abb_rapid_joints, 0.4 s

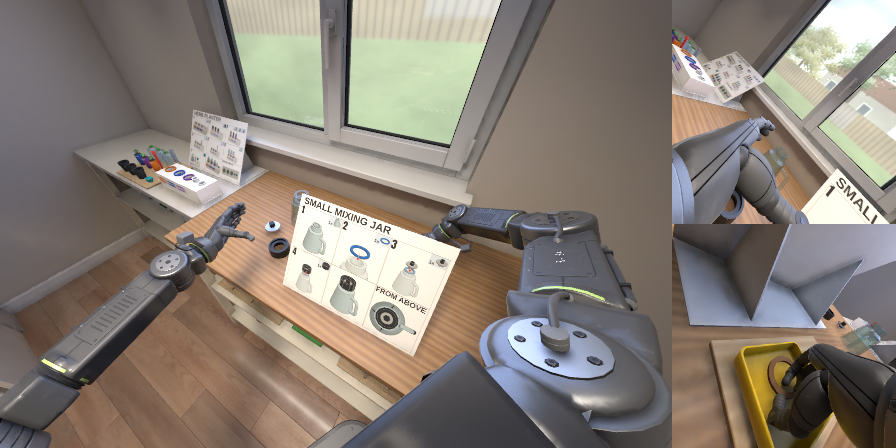R joints 57 74 -95 56 149 -60 -110, 411 -527 813, 0 0 -100, 46 89 0, 6, tips 15 25 91, 15 51 91, 6 37 58, -9 35 51, -19 34 46. L joints 57 25 -69 78 141 -9 7, 619 -65 1041, -6 -100 -7, -100 6 0, 81, tips 13 31 89, 18 -110 90, 4 -111 91, -10 -111 88, -25 -104 72. Torso joints 756. Base. Head -29 43. Camera 126 -43 1432, 64 -36 -68, -49 -87 0
T_ROB_R: MoveAbsJ [56.9,74.1,-94.8,55.7,148.9,-60.1,-110.1], vmax, fine, tool0;
T_ROB_R: g_MoveTo 5.8;
T_ROB_R: Set_thumb [14.8,25.4,90.5];
T_ROB_R: Set_index [15.4,50.6,91.4];
T_ROB_R: Set_middle [5.7,37.0,57.9];
T_ROB_R: Set_ring [-8.7,34.6,51.2];
T_ROB_R: Set_little [-18.5,34.2,46.4];
T_ROB_L: MoveAbsJ [56.7,25.4,-69.4,78.3,140.5,-8.7,6.5], vmax, fine, tool0;
T_ROB_L: g_MoveTo 80.6;
T_ROB_L: Set_thumb [12.6,30.8,89.0];
T_ROB_L: Set_index [18.0,-109.7,89.8];
T_ROB_L: Set_middle [3.9,-110.7,90.5];
T_ROB_L: Set_ring [-10.4,-110.7,87.5];
T_ROB_L: Set_little [-25.5,-103.6,71.8];
Set_torso [756.2];
Set_base [0.0,0.0,0.0];
Set_head [-29.4,42.5];

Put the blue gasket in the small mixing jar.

T_ROB_R: MoveAbsJ [59.5,77.2,-94.3,60.2,146.0,-60.1,-105.9], vmax, fine, tool0;
T_ROB_R: g_MoveTo 8.3;
T_ROB_R: Set_thumb [14.8,24.9,90.6];
T_ROB_R: Set_index [14.6,54.1,91.4];
T_ROB_R: Set_middle [4.7,36.9,61.7];
T_ROB_R: Set_ring [-8.7,34.7,53.7];
T_ROB_R: Set_little [-18.0,32.5,49.6];
T_ROB_L: MoveAbsJ [56.7,25.4,-69.4,78.3,140.5,-8.7,6.6], vmax, fine, tool0;
T_ROB_L: g_MoveTo 80.1;
T_ROB_L: Set_thumb [11.8,31.4,89.1];
T_ROB_L: Set_index [18.0,-109.6,90.0];
T_ROB_L: Set_middle [3.9,-110.8,90.5];
T_ROB_L: Set_ring [-10.3,-110.6,87.4];
T_ROB_L: Set_little [-26.2,-105.2,69.2];
Set_base [0.1,0.1,0.0];
Set_head [-29.2,42.5];
